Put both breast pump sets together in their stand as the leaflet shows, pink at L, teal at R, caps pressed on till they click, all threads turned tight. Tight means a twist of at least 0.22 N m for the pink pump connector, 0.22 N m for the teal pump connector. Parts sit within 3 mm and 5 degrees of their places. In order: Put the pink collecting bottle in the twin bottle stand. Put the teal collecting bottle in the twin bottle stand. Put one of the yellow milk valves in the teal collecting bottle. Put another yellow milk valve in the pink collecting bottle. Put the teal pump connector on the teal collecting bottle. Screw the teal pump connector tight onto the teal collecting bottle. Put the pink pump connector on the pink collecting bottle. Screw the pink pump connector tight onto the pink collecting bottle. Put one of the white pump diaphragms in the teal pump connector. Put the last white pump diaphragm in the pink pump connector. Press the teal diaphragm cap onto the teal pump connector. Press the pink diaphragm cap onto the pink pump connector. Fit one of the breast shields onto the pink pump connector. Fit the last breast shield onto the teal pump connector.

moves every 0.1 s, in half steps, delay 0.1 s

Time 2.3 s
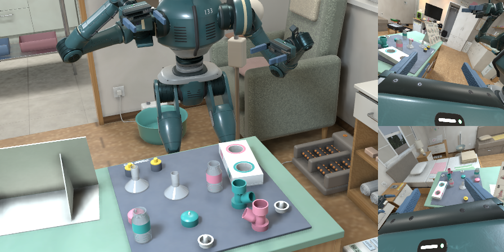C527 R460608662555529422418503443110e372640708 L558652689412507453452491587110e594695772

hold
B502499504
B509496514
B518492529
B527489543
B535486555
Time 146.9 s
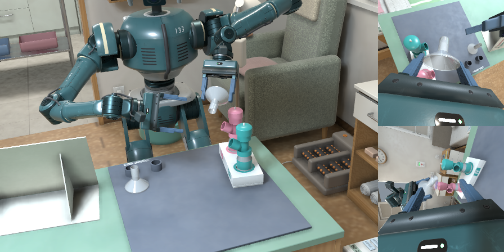C527 R488658581596525512483588456087e375660617 L512657602481578440405500530079e581596676

R425522453480530586500 L487524507510406501500e401462418
R416518448479532590500 L487526508512402503500e395474421
R410516447477532588500 L486528512511400507500e398488429
R411512449480528578500 L484526514509400509500e410502441
R419506456484522565500 L480526516509400509500e420516446
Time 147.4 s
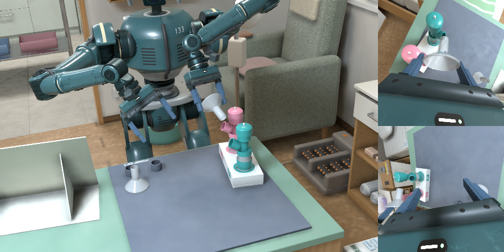C527 R466664567547586478416534457104e375636611 L509664604531584456418500443079e556589656

R439504469491514541500 L474530515507400511500e431524453
R466504482497506522500 L470532515505406513500e444528461
R485504492499502510500 L464534514503410512500
L470536513501426510500
L489534509502456504500
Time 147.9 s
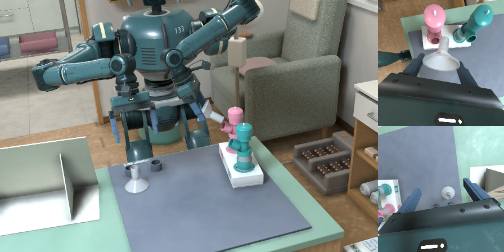C527 R452664560512593466406500466104e379629609 L502671607544590497493500400079e539595644

L503528506500482502500
L506514503
hold
hold
hold
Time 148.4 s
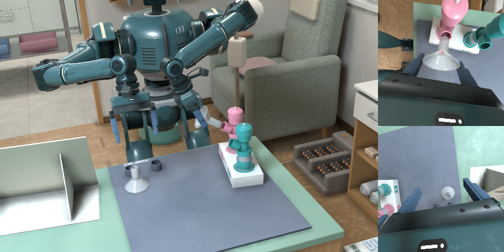C527 R452665560512593466406500466104e379629609 L501677609542591506513500401079e538599642

hold
L502500498
L504502498500500498500
L508504497500500496500
L510504499
L510504499
L510506501
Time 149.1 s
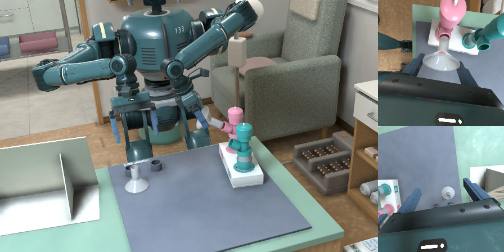C527 R452665560512593466406500466104e379629609 L502678609544590506513500401079e538599642

L510506501
L510506501
L510506501
L510506501
L508506501
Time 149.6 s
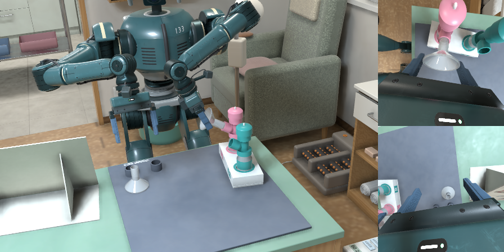C527 R452665560512593466406500466104e379629609 L505679609544590506513500401079e540599642

L508506501500500498500
L510508501500500496500
L510508501501500494500
L508506501501500494500
L508506501
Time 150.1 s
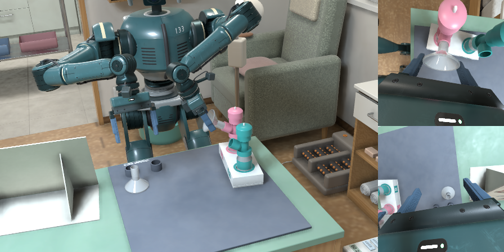C527 R452665560512593466406500466104e379629609 L508681609546589506513500401079e540600642

L506504501
L504502500
hold
hold
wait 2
L502502500500500500518
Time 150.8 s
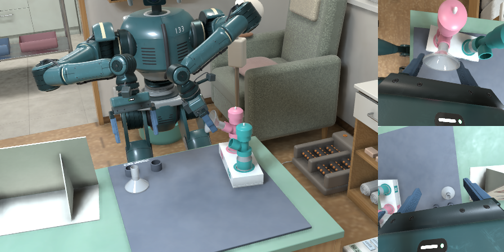C527 R452665560512593466406500466104e379629609 L509682609547588506513500401079e540600642

hold
L500500500
hold
hold
hold
R494484501500502500500 L490484499
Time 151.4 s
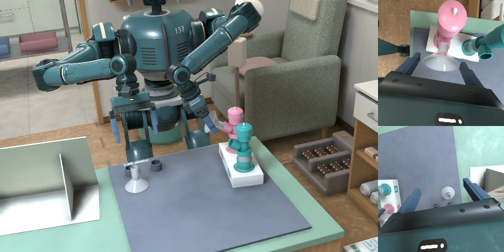C527 R452665560512593466406500466104e379629609 L509682609547588506513500401097e541600642

R479468504500506500500 L476468495500502500500
R442462509502514500500 L446458481500514500500
R406464515502522500500 L421462468500530500460
R381466518502528500500 L409486455500560500460
R375464521502532500500 L410512447500586502460
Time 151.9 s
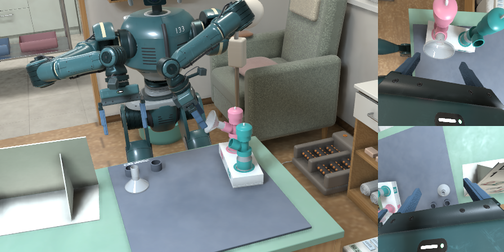C527 R444659561509594466404500473104e372627613 L501675607547588503506500400097e533598641

R379466522504532500500 L418526448500598502464
R387470519504526500500 L421528452500600502500
R418478514502516500500 L425528457502600502500
R449484508502510500500 L426528459502600502500
R475492503 L428526459502600502500e509522493
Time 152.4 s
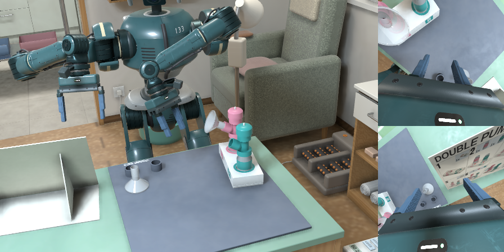C527 R411649566501594466400501499104e355625626 L476680593532589467427501432050e524603638

L426526461504602502500e509528491
L422528462504602502500e505538489
L416532462502600502500
L416532462500588500500
L418536462500574500500
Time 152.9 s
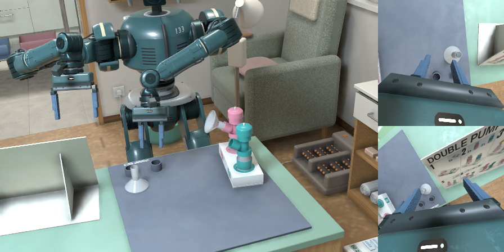C527 R408648566500594467400501501104e353625627 L458686583498591458400501507050e524612635

L443538473500544500500
L471538486500518502500
L493522495500504502500
hold
hold
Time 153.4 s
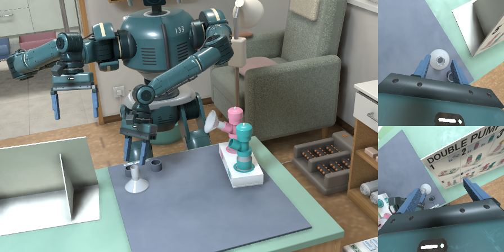C527 R408648566500594467400500501104e353625627 L443695577480591464413500550050e517624633

L500502500
hold
hold
hold
L498512500500500500489
L498524500
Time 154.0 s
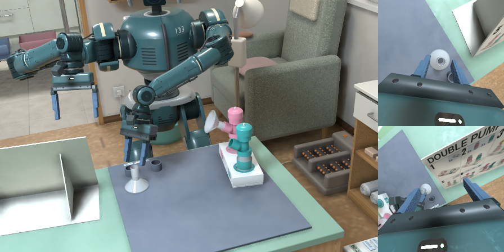C527 R408648566500594467400500501104e353625627 L443695577480591464413500550050e517624633

L496540500
L496546500
L498538500
L500524498
L500512498
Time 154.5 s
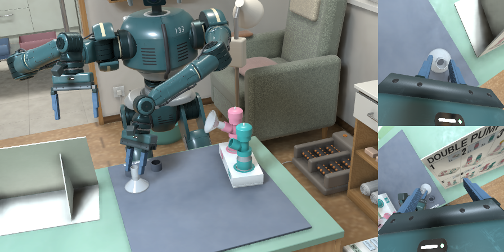C527 R408648566500595467400500501104e353625627 L443705576480591464413500550039e515629633

L500504500
hold
hold
L500500500500500500473
hold
hold
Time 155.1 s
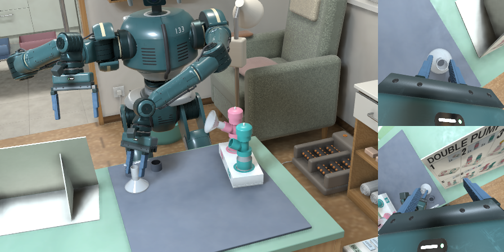C527 R408648566500594467400500501104e353625627 L443706576480591464413500550039e515630633

hold
hold
hold
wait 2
R512498501496494500500 L504484498
R528498503493486495500 L508466499501502506500
